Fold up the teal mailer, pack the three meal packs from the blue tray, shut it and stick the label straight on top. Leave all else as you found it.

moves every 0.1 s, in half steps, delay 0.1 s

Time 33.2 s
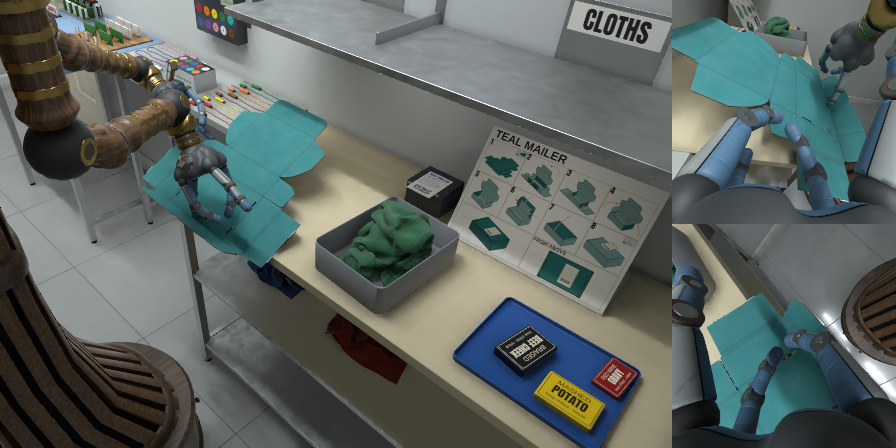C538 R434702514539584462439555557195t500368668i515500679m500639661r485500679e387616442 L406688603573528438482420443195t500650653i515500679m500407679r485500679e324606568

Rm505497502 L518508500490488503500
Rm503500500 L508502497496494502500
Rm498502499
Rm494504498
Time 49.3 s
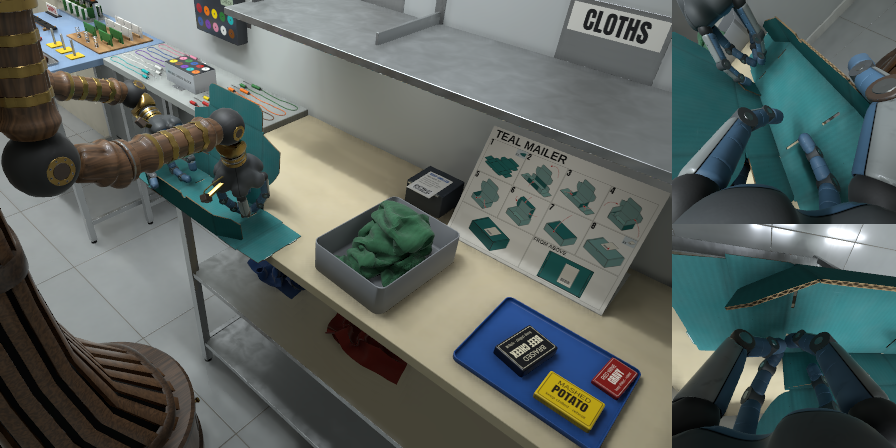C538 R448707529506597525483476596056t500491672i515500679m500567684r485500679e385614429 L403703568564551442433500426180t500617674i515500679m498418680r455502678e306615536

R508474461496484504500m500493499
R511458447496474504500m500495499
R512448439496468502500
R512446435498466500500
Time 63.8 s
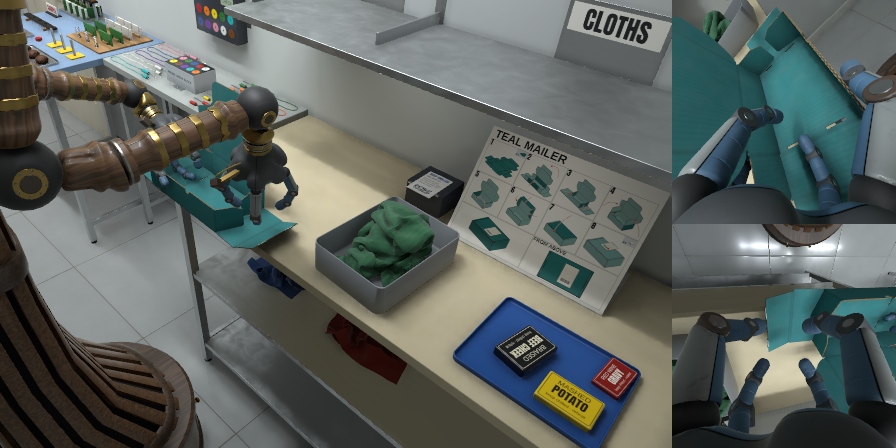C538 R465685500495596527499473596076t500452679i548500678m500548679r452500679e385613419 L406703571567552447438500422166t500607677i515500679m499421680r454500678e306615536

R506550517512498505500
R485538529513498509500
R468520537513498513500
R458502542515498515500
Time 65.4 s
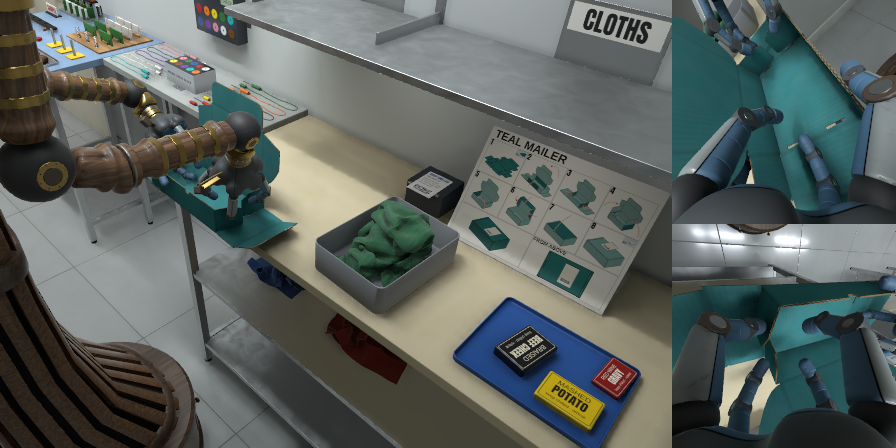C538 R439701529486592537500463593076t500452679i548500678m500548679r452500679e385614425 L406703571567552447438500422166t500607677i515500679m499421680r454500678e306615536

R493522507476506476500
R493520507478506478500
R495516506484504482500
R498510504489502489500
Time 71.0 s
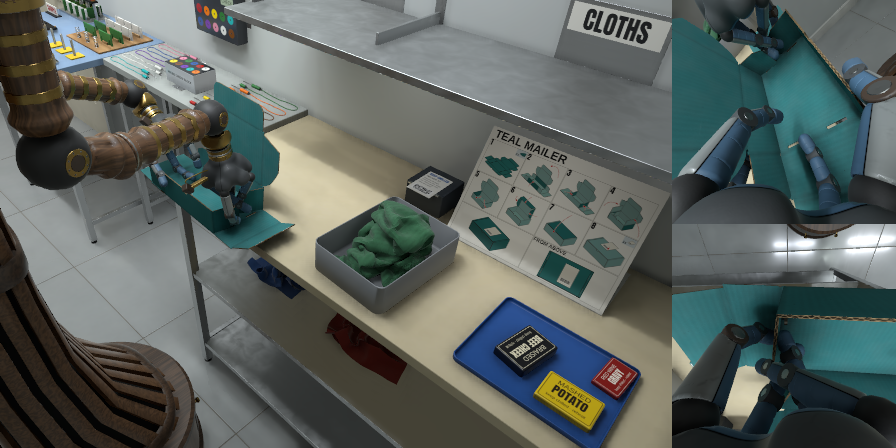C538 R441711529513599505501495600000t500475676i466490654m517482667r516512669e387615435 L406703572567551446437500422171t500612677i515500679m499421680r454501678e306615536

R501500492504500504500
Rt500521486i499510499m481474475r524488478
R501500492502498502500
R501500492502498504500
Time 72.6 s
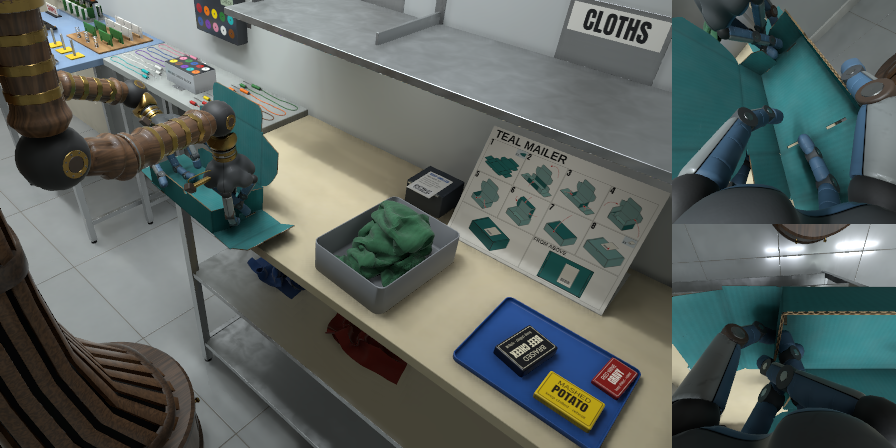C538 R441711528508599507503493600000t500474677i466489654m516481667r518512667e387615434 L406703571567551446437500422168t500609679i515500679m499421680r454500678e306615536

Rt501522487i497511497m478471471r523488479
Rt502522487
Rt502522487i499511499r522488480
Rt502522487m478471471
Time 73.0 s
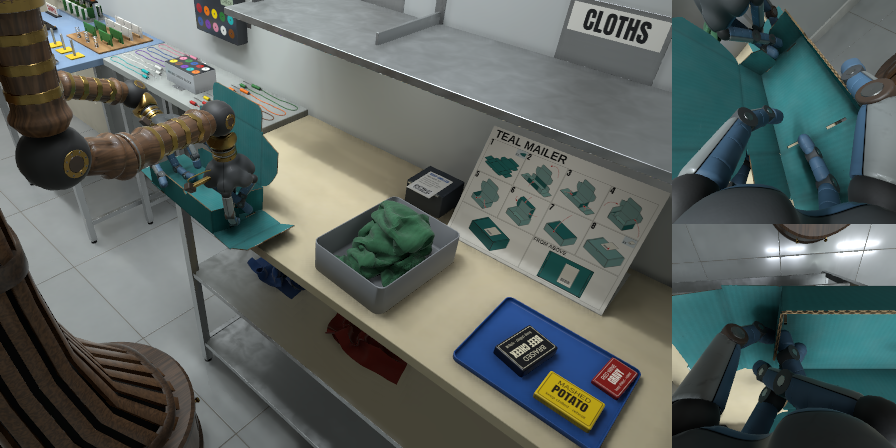C538 R441711528508599507503493600000t500474677i465489653m516481666r519512667e387615434 L406703571567551446437500422168t500609679i515500679m499421680r454500678e306615536

Rt500493500i506509507m498504504r483501511
Rt500487501m501507505r494500504
Rt500487501i506510506m498507505r493497504
Rt500487500i506508506m489507505r493489505
Rt500487500i506507506m489507505
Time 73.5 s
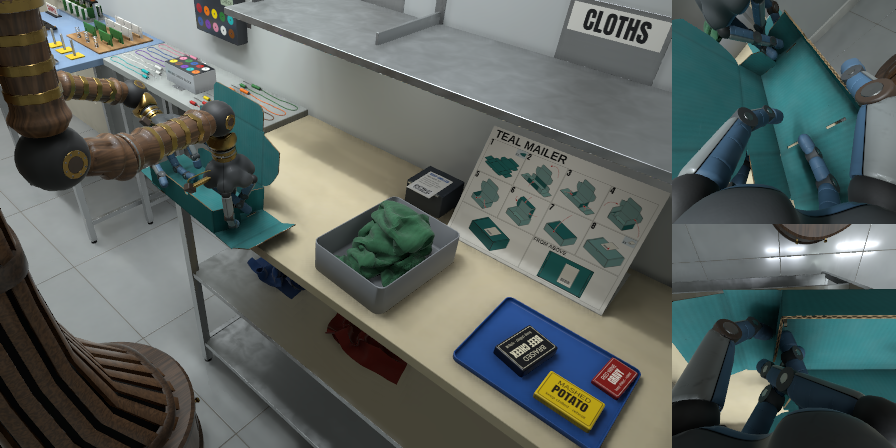C538 R441711527508599507502492600008t500459677i468493657m514487671r510517672e387615434 L406703571567551446437500422168t500608679i515500679m499421680r454500678e306615536

Rt500489499m489507504r493489504
Rt500495498i506510505m488507504r493488504
Rt500500498i506510505m488507504r493489504
Rt500504497i506508505m488507503r493490503
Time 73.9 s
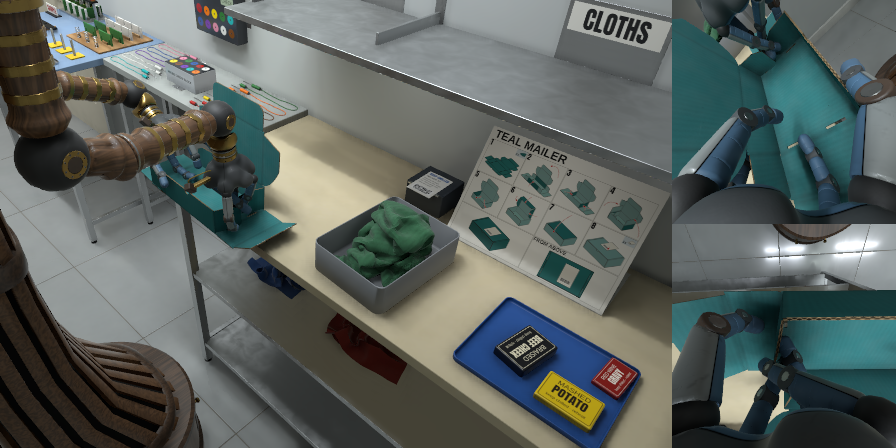C538 R441710527507599507502492600023t500450676i469494658m506493674r499514678e387615434 L406703571567551446438500422168t500608679i515500679m499421680r454500678e306615536

Rt500504497i506506505m491507503r493489503
Rt500504497m492507503r493489503
Rt500504498i506505506m494507503r492490503
Rt500495505m497507503r492490503
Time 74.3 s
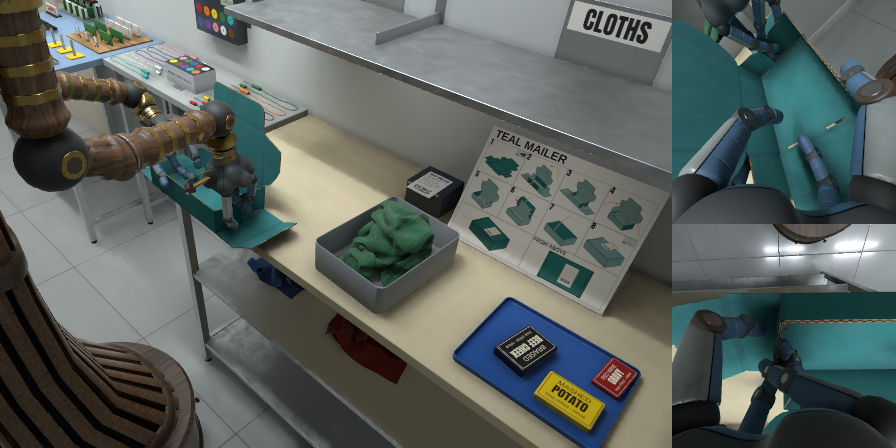C538 R441710527508599508501492600021t500456672i468494657m501497675r491514680e387615434 L406703571567551447438500422168t500608679i515500679m499420680r454500678e306615536

Rt500492506i506506505m502507502r492490502
Rt500493505m507507502r492491502
Rm508508502r492491502
Ri506506505m504508502r492491502
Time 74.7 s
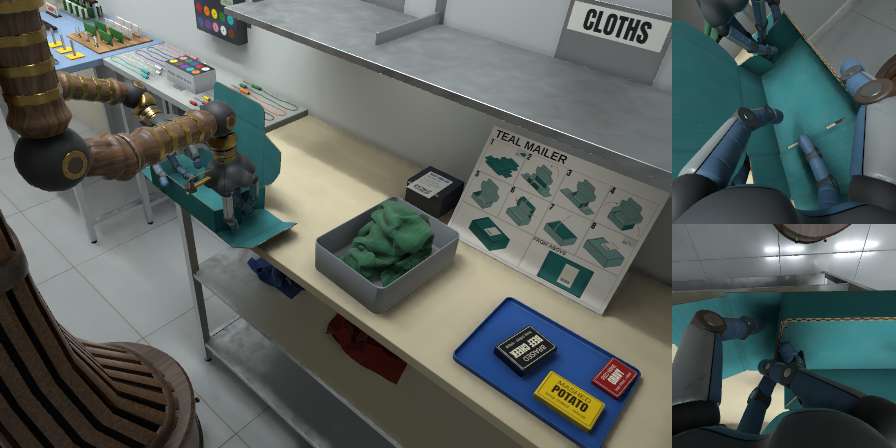C538 R442710527508599508502492600036t500448679i468495656m504503677r483513682e387615434 L406703571567551447438500422168t500608679i515500679m499420680r454500678e306615536

Ri506510505m500508502r492492501
Ri506510505m497508502r492493501
Ri506510504m497508501r492493500
Ri506510504m498508501r492494500
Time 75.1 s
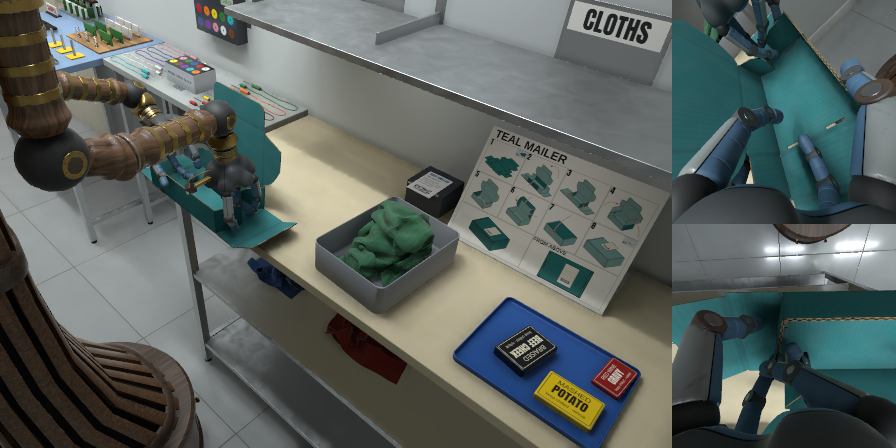C538 R442710527507599507502492600046t500448679i469503656m505513679r468506684e387615434 L406703571567551447438500422168t500608679i515500679m499420680r454500678e306615536

Ri506506504m498508501r492497500
Ri507498504m499508500r492499499
Ri507494504m501508500r492500499
Ri507493504m502508500r491500499
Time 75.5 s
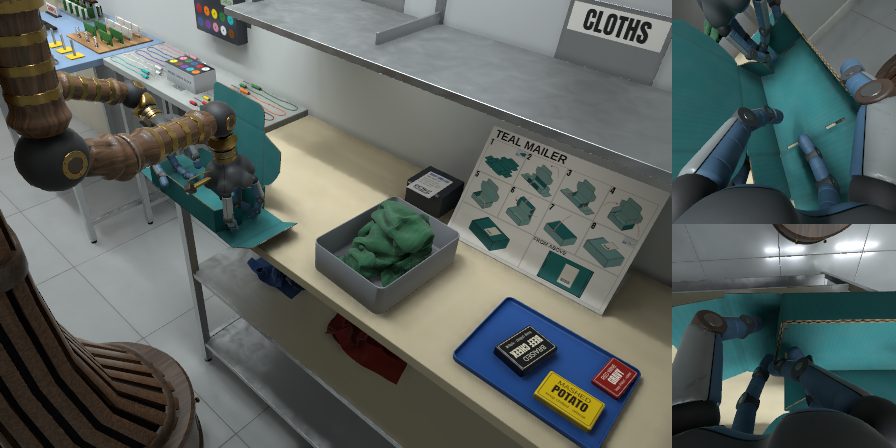C538 R441711527507599507502492600053t500448679i475506659m503521679r461504683e387615434 L406703571567551447438500422168t500608679i515500679m499420680r454500678e306615536

Ri507490503m502511502r490500500
Ri507489503m502514504
Ri507489503m501517505
Ri507491503m500518505
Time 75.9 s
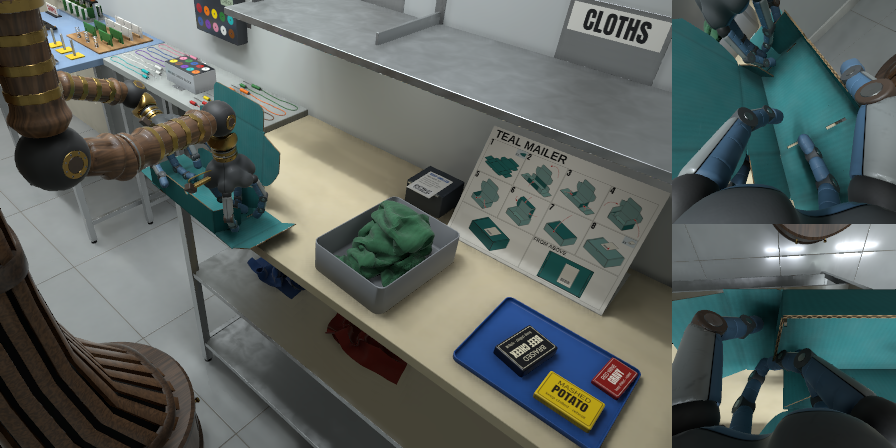C538 R442710528507599507502492600067t500448679i481498661m506534682r451504683e387615434 L406703571567551446437500422168t500608679i515500679m499420680r454499678e306615536

Ri507496503m499518504
Ri507501503m498515502
Ri507506503m497510500
Ri507510502m498507498
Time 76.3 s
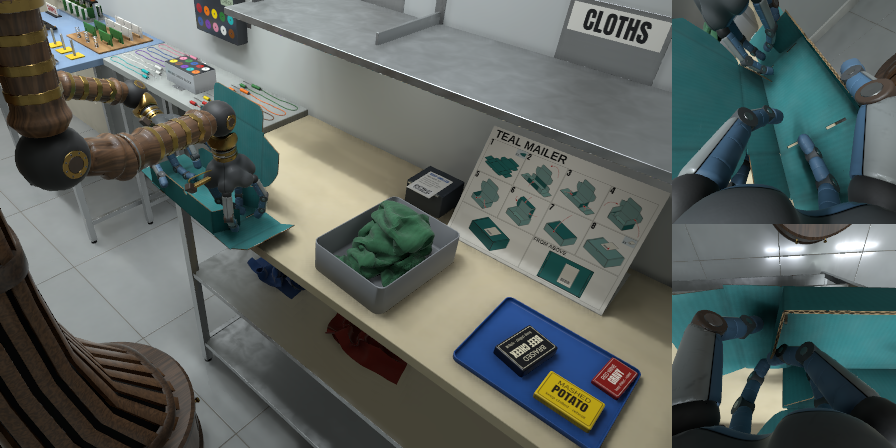C538 R441711527507599507502493600088t500448679i488498663m504555686r450504683e387615434 L406703571567551446437500422168t500608679i515500679m499420680r454499678e306615536

Ri507511502
Ri513502509m495507498r494496498
Ri508496503m492507497
Ri508494502m490507497r496497498
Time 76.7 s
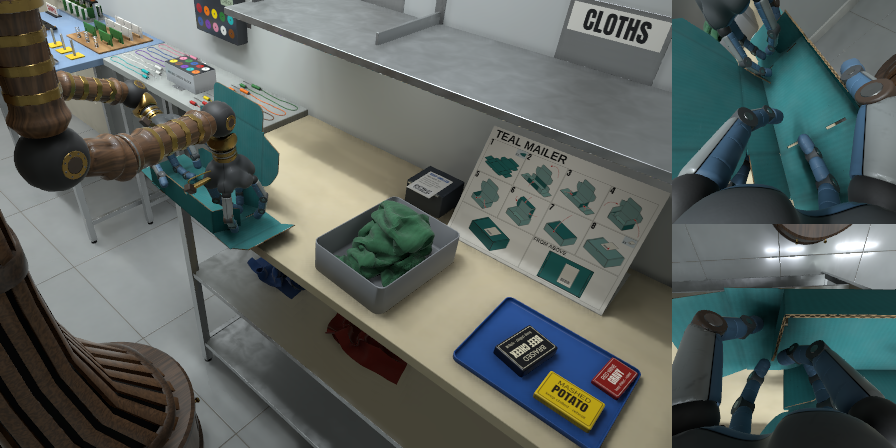C538 R441711527507599507502492600093t500448679i499504669m499561683r446501682e387615434 L406703571567551446437500422168t500608679i515500679m499420680r454500678e306615536

Ri508496501m493507497r501499497
Ri508498501m498502497
Ri508499501m500500498
Ri508500501
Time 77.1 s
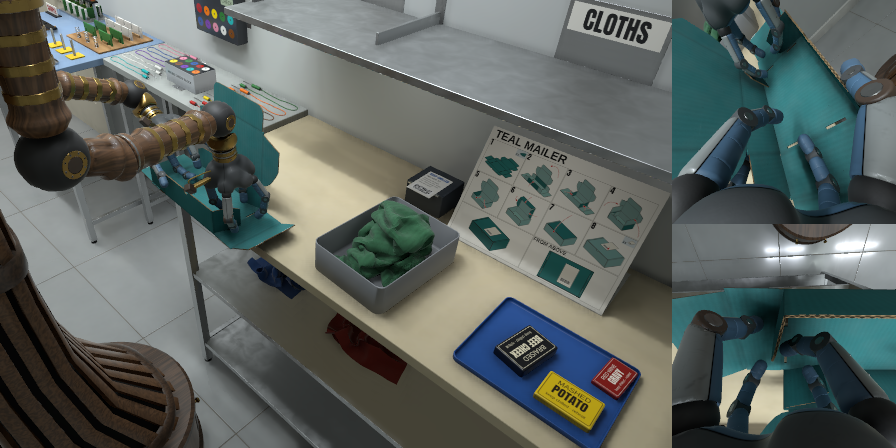C538 R441711527507599507502492600097t500448679i508500669m494564680r448500679e387615434 L406703571567551446437500422168t500608679i515500679m499420680r454500678e306615536

Ri510500503m499501499
Ri511500504
Ri512500504m498502499
Ri512500504
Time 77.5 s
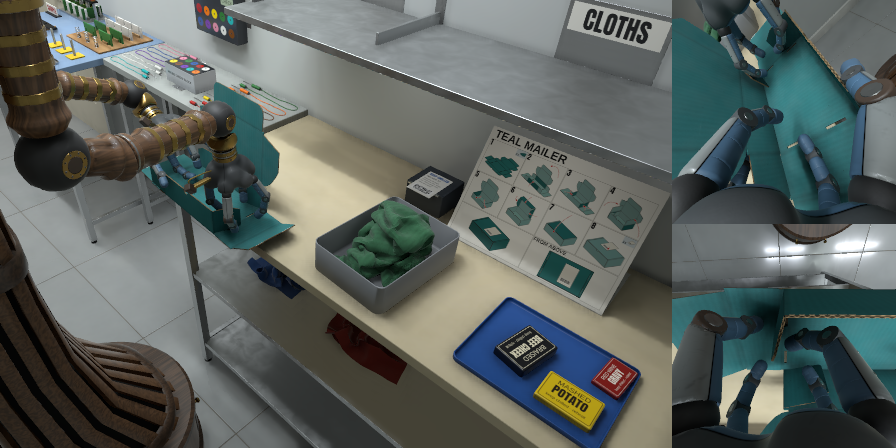C538 R441711527507599507502492600097t500448679i518500672m493564679r448500679e387615434 L406703571567551446437500422168t500608679i515500679m499420680r454500678e306615536

Ri512500503m499501499
Ri512500503
Ri507500504m504496499
Ri512500502m510487500
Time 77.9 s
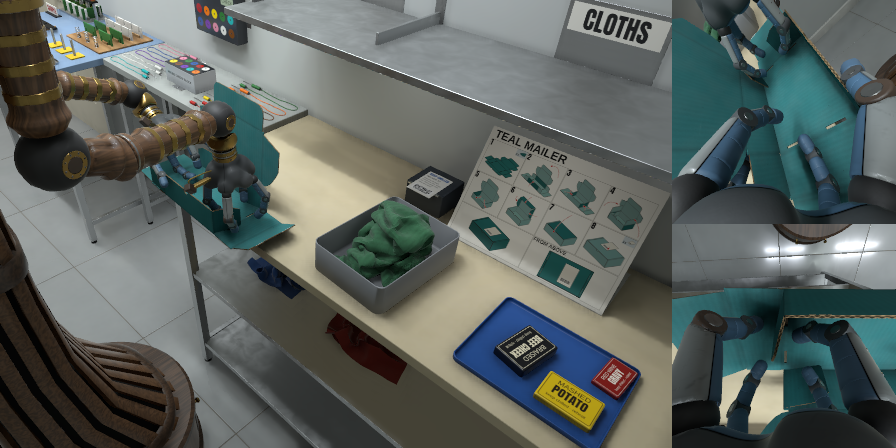C538 R441711527507599507502492600096t500448679i534500677m493563678r448500679e387615434 L406703571567551446437500422168t500608679i515500679m499420680r454500678e306615536

Ri511500501m512489501
Ri510500500m512492502
Ri512500501m509493502
Rm503492502
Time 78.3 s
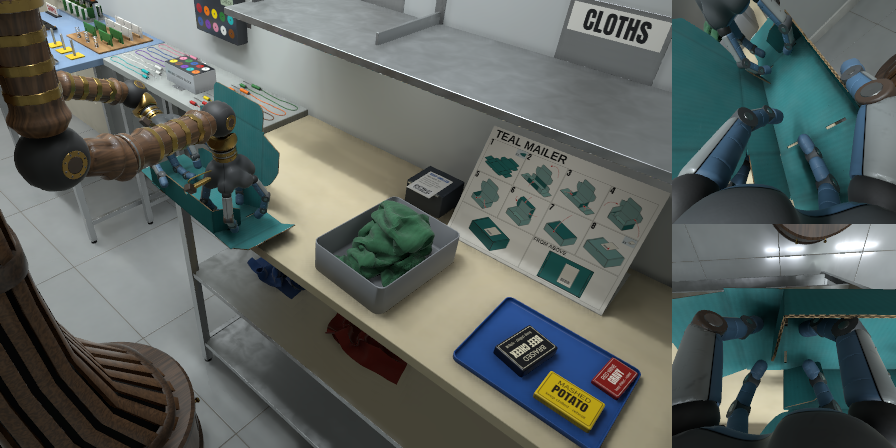C538 R441711527507599507502492600085t500448679i545500678m507552679r448500679e387615434 L406703571567551446437500422168t500608679i515500679m499420680r454500678e306615536

Ri510500501m493495501
Ri511500500m488500499
Ri512499500m488507498
Rm488507497
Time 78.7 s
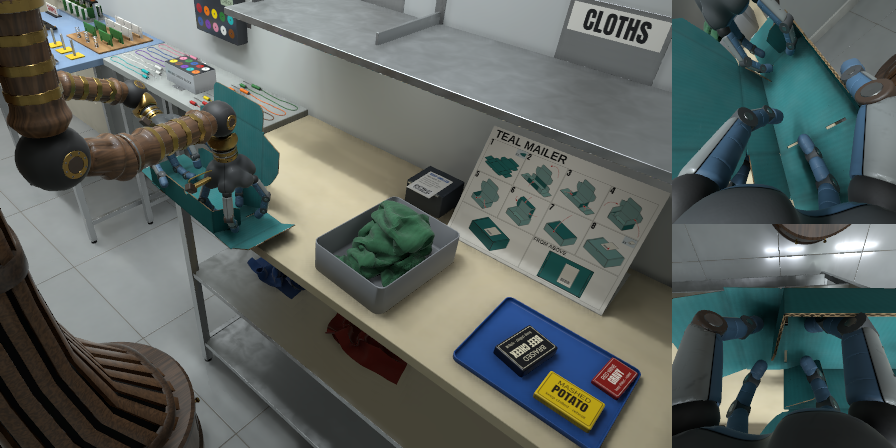C538 R442711528507599507502492600080t500448679i555501679m500547680r448500679e387615434 L406703571567551446437500422168t500608679i515500679m499420680r454500678e306615536

Ri504497500m491507497
Ri497496500m498508498
Ri492496500m507507500
Ri488496499m512505502
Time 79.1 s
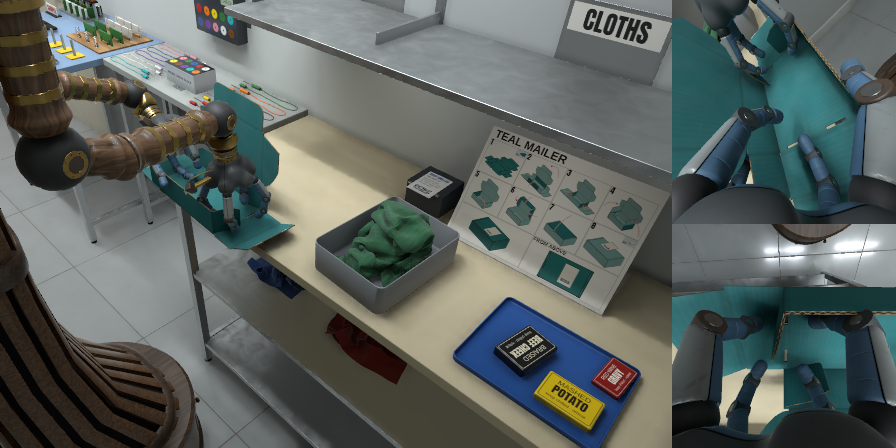C538 R442711528507599507502493600088t500448679i557499679m492556677r448500679e387615434 L406703571567551446437500422168t500608679i515500679m499420680r454499678e306615536

Ri488498499m512496503
Ri490500499m512493502
Ri497503500m508493502
Ri505504501m500490501
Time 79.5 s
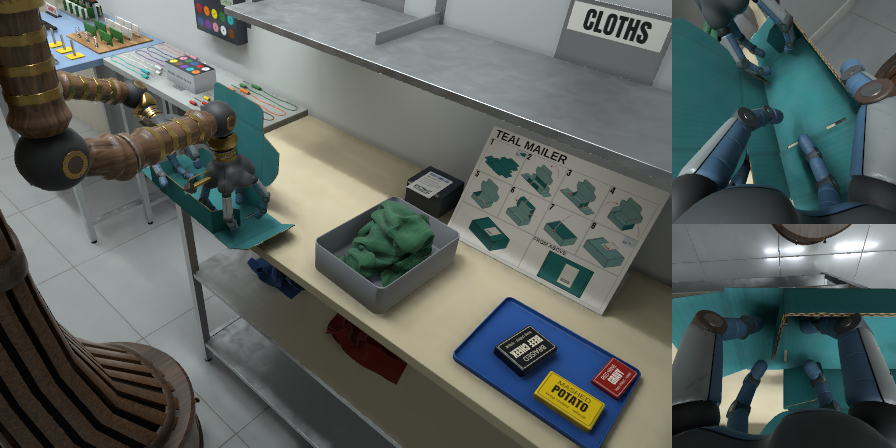C538 R441711527507599507502493600086t500448679i544497678m508553679r448500679e387615434 L406703571567551446437500422168t500608679i515500679m499420680r454500678e306615536

Ri508502501m491496500
Rm488499498
Ri505499500m488507498
Ri507499500m488507497
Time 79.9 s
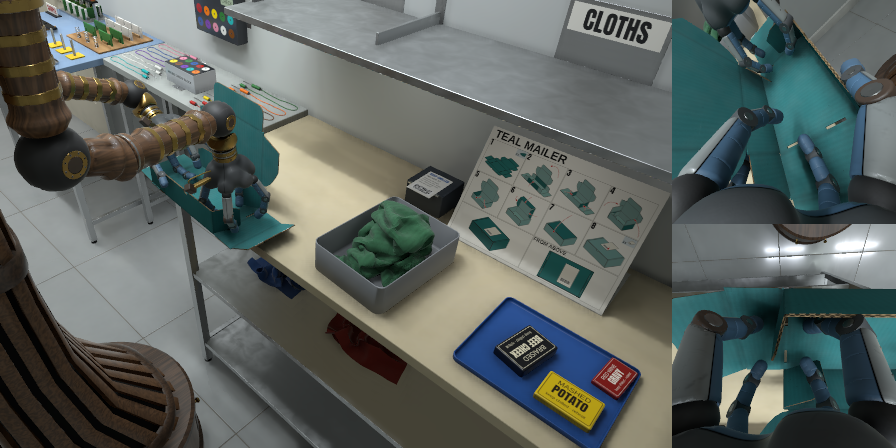C538 R441711527507599507502492600080t500448679i550501679m499548679r448500679e387615434 L406703571567551446437500422168t500608679i515500679m499420680r454500678e306615536

Ri508498500m493508497
Ri509498500m500508499
Rm510506501
Ri503498500m512500503
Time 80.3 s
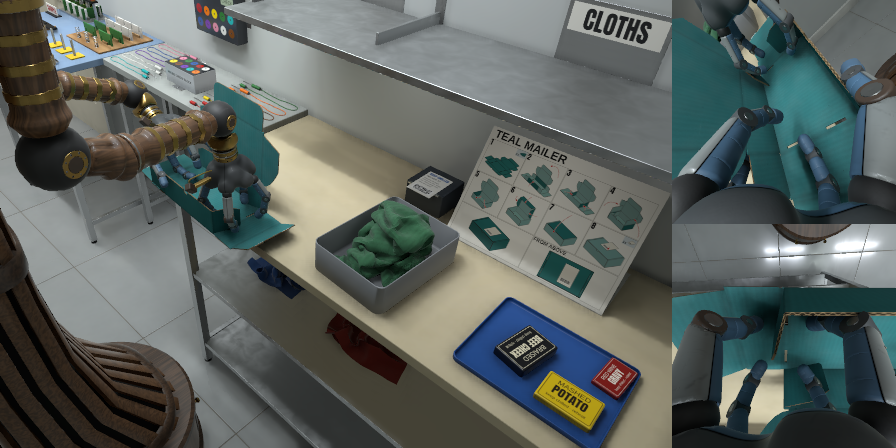C538 R442711527507599507502493600089t500448679i556500679m493557676r448500679e387615434 L406703571567551446437500422168t500608679i515500679m499420680r454500678e306615536

Ri497498500m512493502
Ri493498500m511493502
Ri490498499m506492502
Ri489499499m498493501
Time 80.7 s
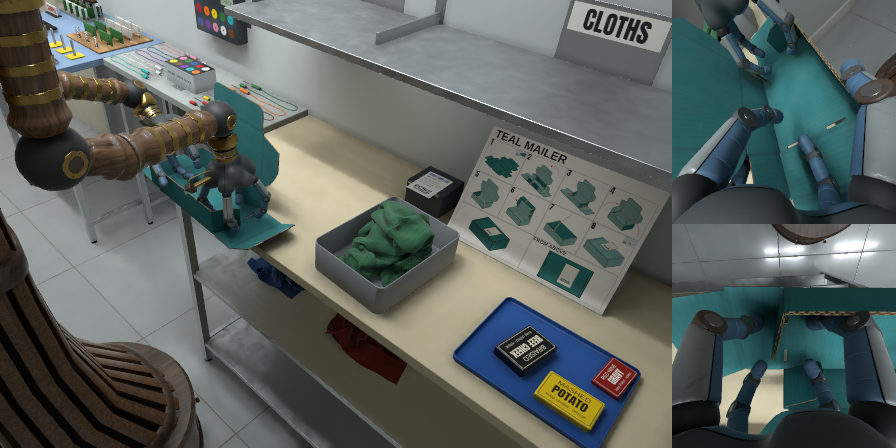C538 R441711527507599507502493600084t500448679i551499679m509551680r448500679e387615434 L406703571567551446437500422168t500608679i515500679m499420680r454499678e306615536

Ri492500499m488495500
Ri499502500m488499498
Ri505502501m488507498
Ri507501501m490507497
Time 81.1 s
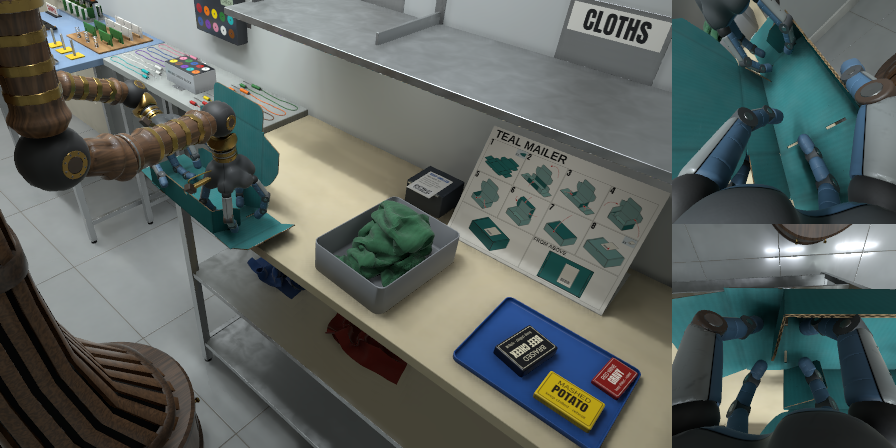C538 R441711527507599507502492600079t500448679i545500678m498546679r448500679e387615434 L406703571567551446437500422168t500608679i515500679m499420680r454500678e306615536

Ri508500500m495507497
Ri510499500m504508499
Ri512499500m512508501
Ri511498500m512505503
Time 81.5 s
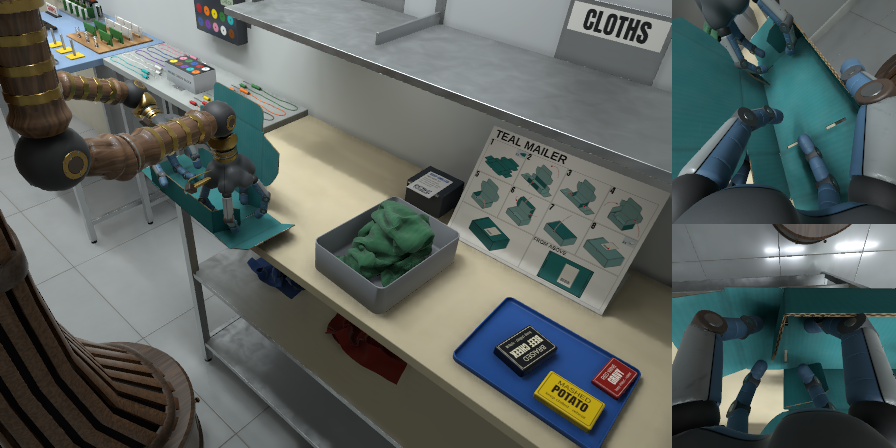C538 R442711527507599507502492600088t500448679i553501679m495555677r448500679e387615434 L406703571567551446437500422168t500608679i515500679m499420680r454500678e306615536

Rt500508500i506498500m511493502r508500500
Ri491498501m506493502
Rm500493502
Rm492492502
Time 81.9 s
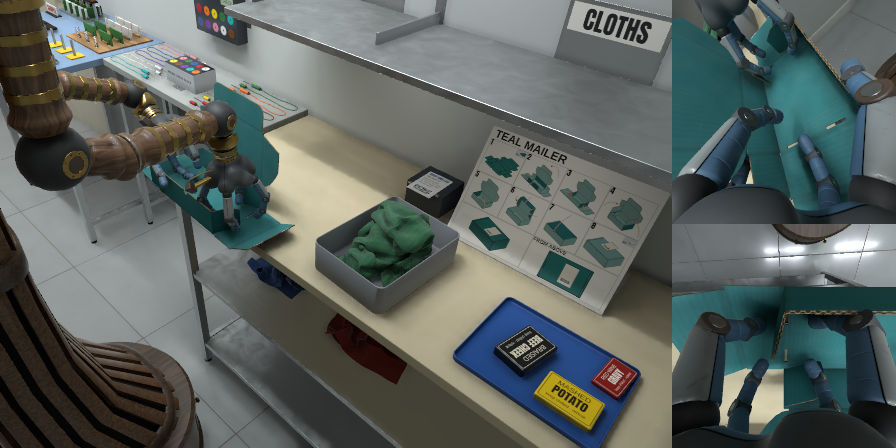C538 R441711527507599507502493600078t500455679i555500679m507552680r454500679e387615434 L406703571567551446437500422168t500608679i515500679m499420680r454499678e306615536

Ri495499500m488490500
Ri496499500m488486497
Ri496499500m490487495
Rm496494496
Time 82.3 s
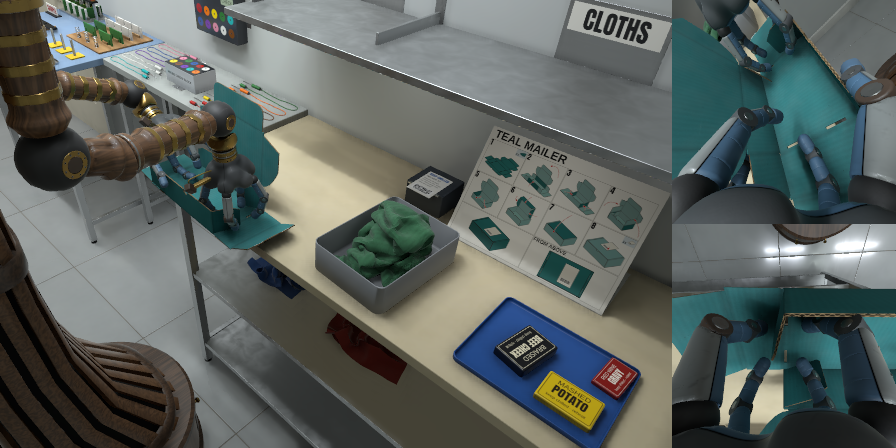C538 R441711527507599507502492600064t500456679i547498680m494540679r455500679e387615434 L406703571567551446437500422168t500608679i515500679m499420680r454500678e306615536

Rm504503498
Rm512509500
Rm512512501
Rm512516503
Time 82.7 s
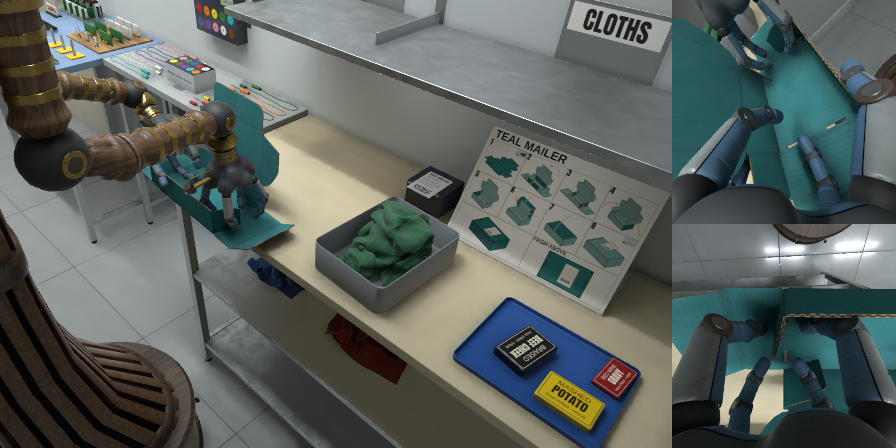C538 R441711527507599507502492600067t500456679i545498680m502542677r455500679e387615434 L406703571567551446437500422168t500608679i515500679m499420680r454500678e306615536

Rm509515503
Rm503508503
R498490498m493498503
R496474496m488491501
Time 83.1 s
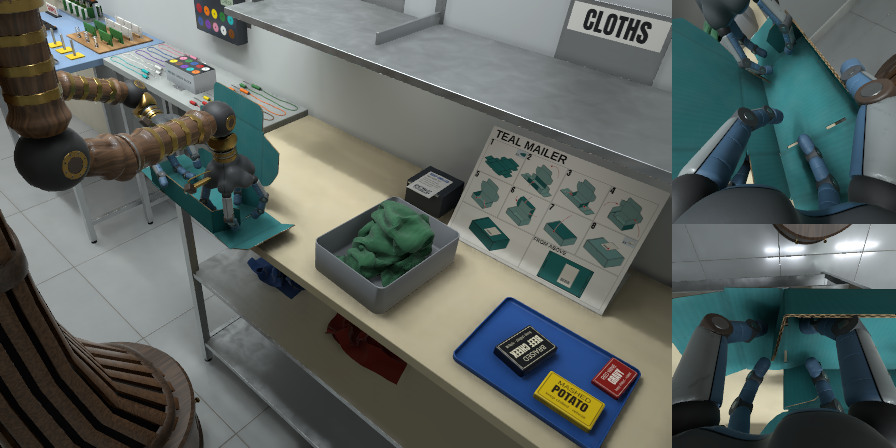C538 R441710527507599507502492600079t500456679i545498680m507554681r455500679e387615434 L406703571567551446437500422168t500608679i515500679m499420680r454500678e306615536

R497456494m488488499
R495442491m489486496e502498480
R498440484500500502500m499495498
R505450468504500504500m504501499
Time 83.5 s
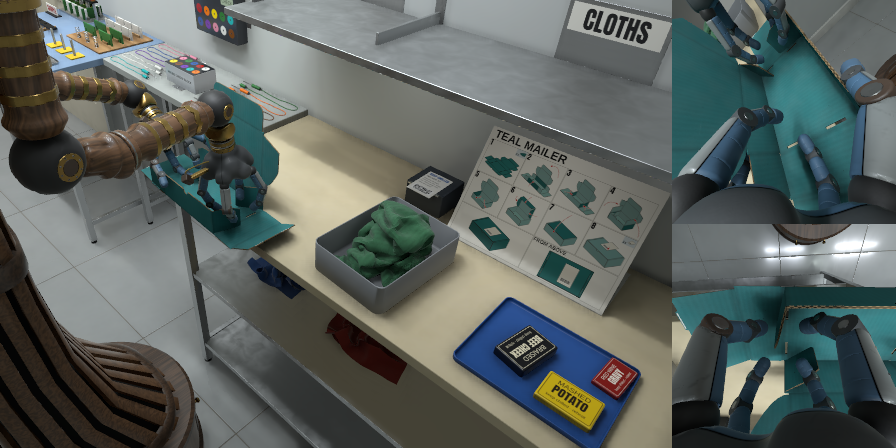C538 R441698525507599508502492600065t500456679i545498680m494540678r455500679e387615429 L406703571567551446437500422168t500608679i515500679m499420680r454500678e306615536

R511466447507500511500m506504500
R522484424511498515500m504503500
R525502414510498517500
R522518422509500515500
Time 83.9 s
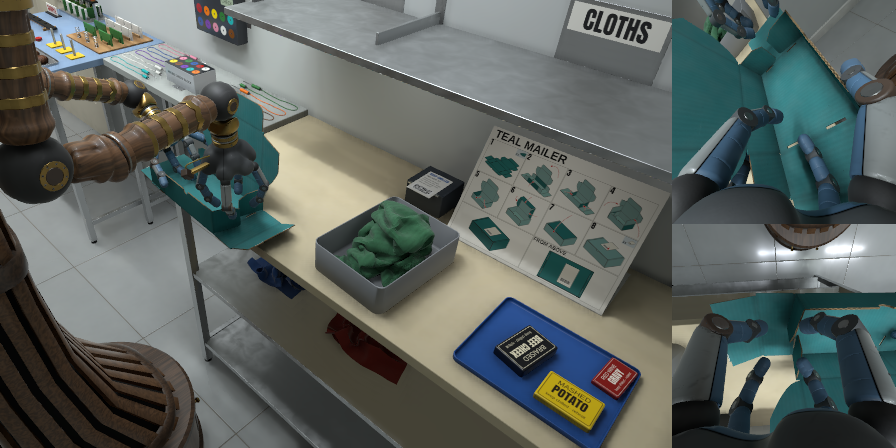C538 R444694511497599514502486599069t500456679i545498680m500544678r455500679e384613418 L406703571567551446437500422168t500608679i515500679m499420680r454500678e306615536

R515534445507500509500
R509550469
R499550490500498500500m500501500
R487532511498494500500
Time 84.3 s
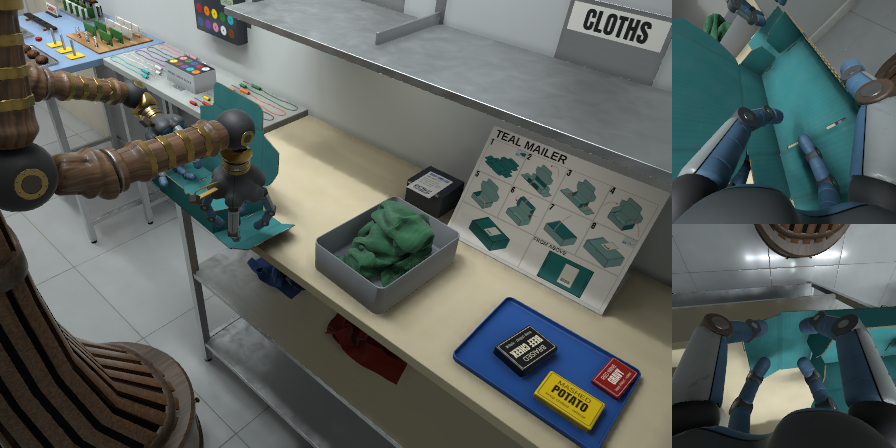C538 R447704503493598518502482598069t500456679i545498680m500544678r455500679e383612416 L406703571567551446437500422168t500608679i515500679m499420680r454500678e306615536

R475514526496488498500
R468504535496484496500
R466500537497478494500
R466500537495470493500m502502501
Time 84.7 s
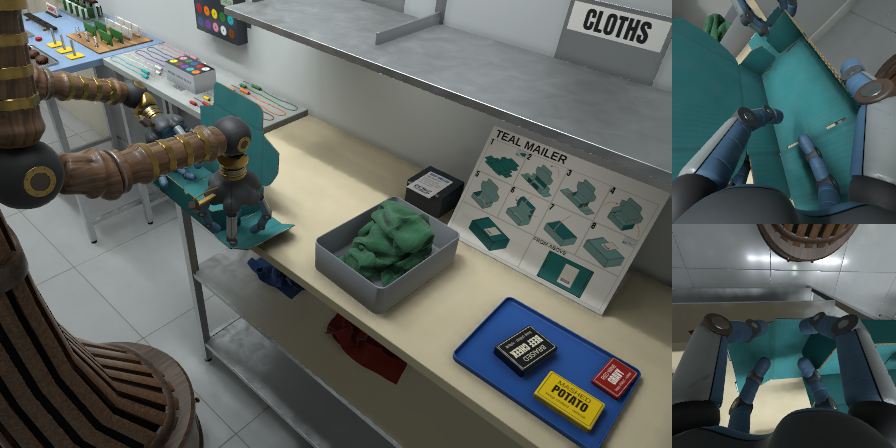C538 R441706510494599515490485598068t500456679i545498680m496543678r455500679e384613419 L406703571567551446437500422168t500608679i515500679m499420680r454500678e306615536

R468500535495464491500m507504502
R467502533495462491500m512513504
R471504525493462491500m512516504
R478502522495462493500m512515502
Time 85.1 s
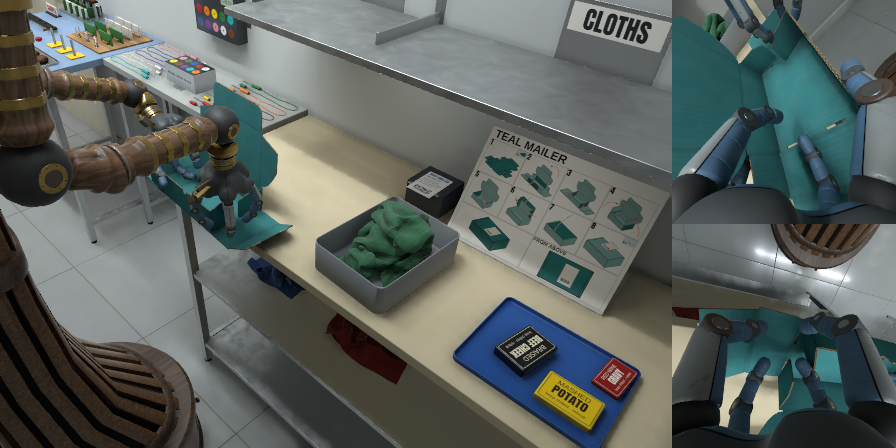C538 R436706516497599510464490593072t500456679i545498680m502547680r455500679e387613421 L406703572567551446437500422168t500608679i515500679m499421680r454500678e306615536

R482500522497462494500m509510501
R484498519499464492500m502501500 Lt500496498r486500501
R484498517499464494500m496493499 Lt500499496r485500501
R485498513499464494500m496494499 Lt500503494r484499502
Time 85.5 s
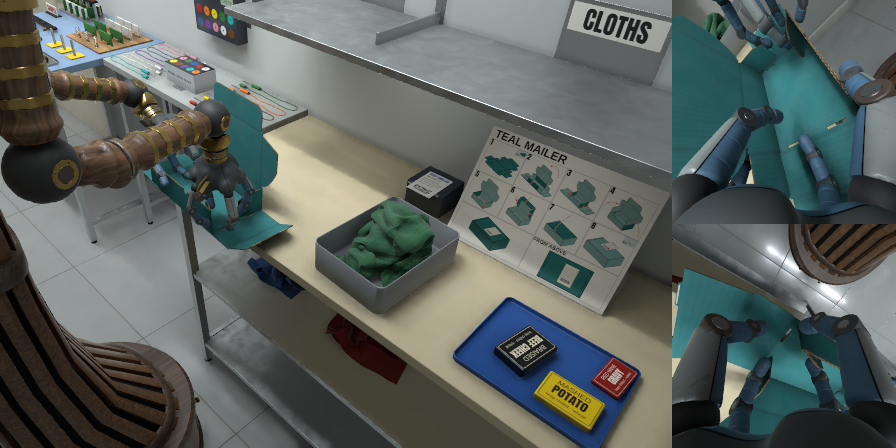C538 R433706520499600508442493581079t500456679i545498680m508554681r455500679e389614424 L406703572567552446437500422164t500605679i515500679m499421680r454501678e306615536

R487498513498464496500 Lt500504496r482499503
R487500511500464498500m500498500 Lt500505499
R489500511500464500500i499500500m499498500 Lt500495505r482499503
R489498509500466500500i496500500
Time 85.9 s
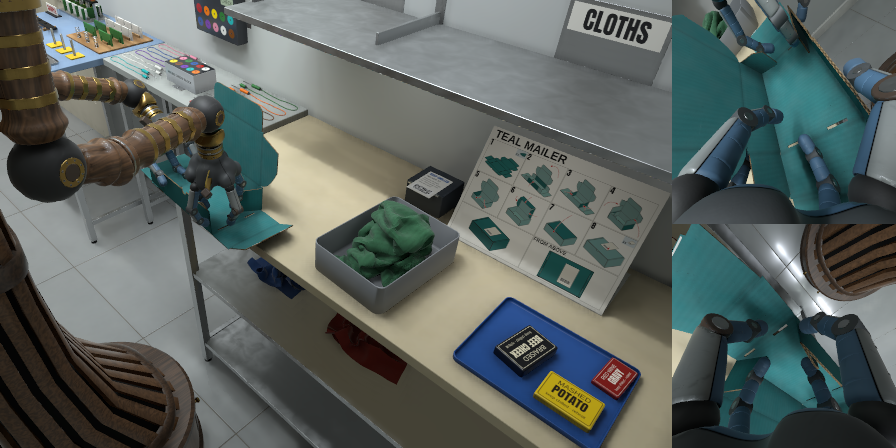C538 R430706523499600507422495562073t500456679i545498680m504548680r455500679e390614425 L406703572567552447438500422170t500611674i515500679m499421680r454500678e306615536

R491498509500470500500i495500500 Lr486500501
R491500505500478500500m503502500 Lt500493504r485501502
R492500501500486500500i494500500m506505501e510500499 Lt500493504r483502502
R494500499m507507501 Lt500493504r482503503
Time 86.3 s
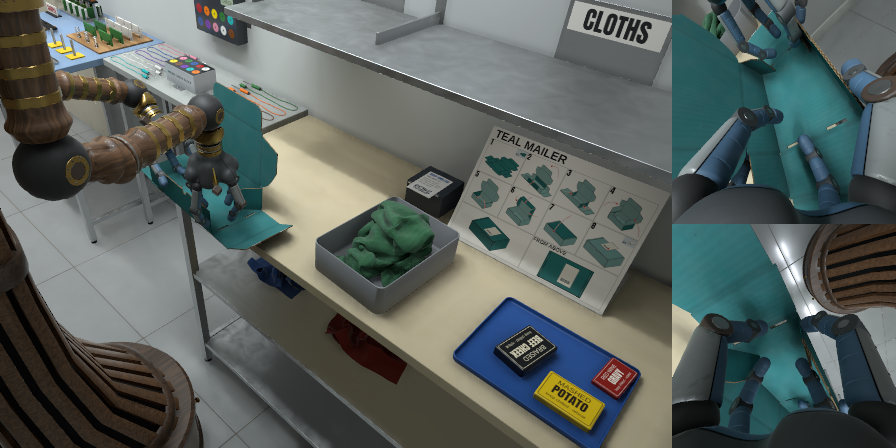C538 R429706525498600506411495545067t500456679i548498681m495542678r456500679e391614426 L406703571567552446437500422167t500608679i515500679m499421680r454499677e306615536

R496500498502500500500i495499499m508509502 Lr482504503
R498500496502508500500 Lt500493502
R501500492500514500500 Lt500494500r482505503
R503500490500524500500
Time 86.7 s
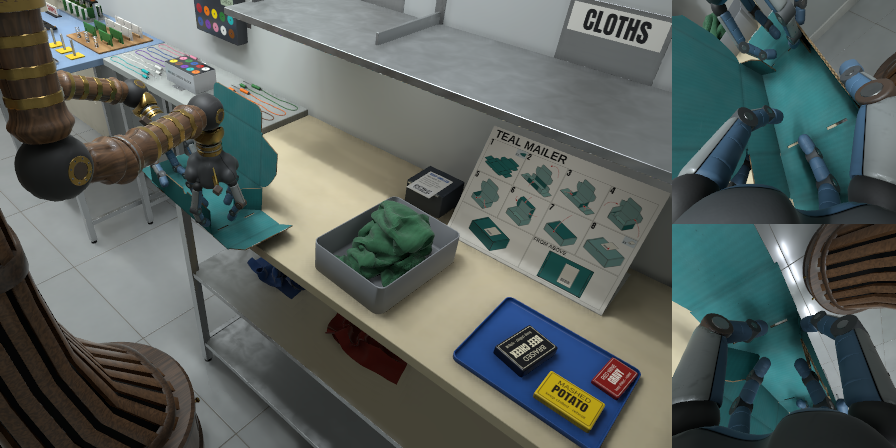C538 R429706524498600507413495549068t500456679i547497681m496544679r456500679e391614425 L406703572567551446437500422165t500606680i515500679m499421680r454500678e306615536

R505500488500532500500i494499499m507506501
R507500487500534500500i493499499m505503500 Lt500499500r486499501
R509500487500534500500i493499500m503499500 Lt500504499r486497501
R512500485502536502500m500499500 Lt500508498r485496501
